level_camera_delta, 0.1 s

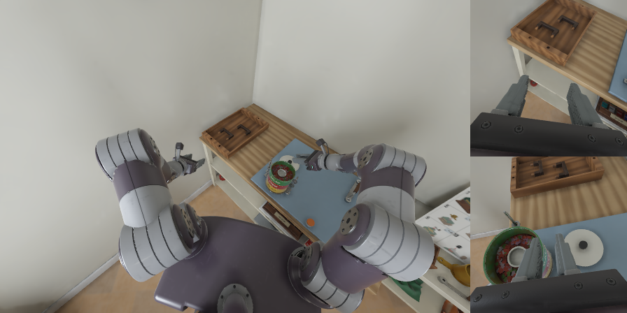R 312 643 455, -53 64 56, 73 1 68, 24. L -191 633 443, 29 62 73, 93 1 -38, 62. Base. Camera 1653, 0 81 59, 100 0 0

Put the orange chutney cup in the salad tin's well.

R536494502502519502500 L553479494500514499500 B500500500
